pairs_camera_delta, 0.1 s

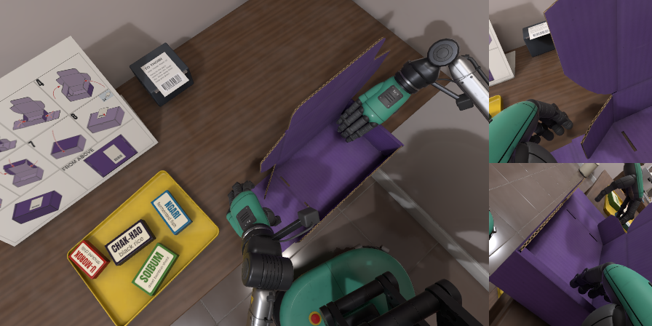R 301 -98 708, -6 20 98, -77 62 -18, 95, tips 15 -8 124, 21 102 125, 4 102 125, -12 103 122, -28 101 104. L 41 91 635, 33 6 94, 64 72 -26, 80, tips 15 1 124, 21 -94 125, 4 -94 125, -13 -94 121, -27 -93 108. Base. Camera 1449, -3 -31 -95

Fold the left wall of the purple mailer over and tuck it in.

R: position x=+9 y=+0 z=+0 rotation rx=+0.0 ry=+0.4 rz=+1.4 grip=+1 thumb thumb_x=+0 thumb_y=+0 thumb_z=+0 index index_x=+0 index_y=+0 index_z=+0 middle middle_x=+0 middle_y=+1 middle_z=+0 ring ring_x=+0 ring_y=+1 ring_z=+0 little little_x=+0 little_y=+0 little_z=+0 | L: position x=+4 y=-7 z=+2 rotation rx=+0.0 ry=+0.4 rz=+1.4 grip=+1 thumb thumb_x=+0 thumb_y=+1 thumb_z=+0 middle middle_x=+0 middle_y=+0 middle_z=+1 ring ring_x=+0 ring_y=+0 ring_z=+0 little little_x=-1 little_y=-2 little_z=-1 | base forward=-1 left=-5 turn_left=+1.1
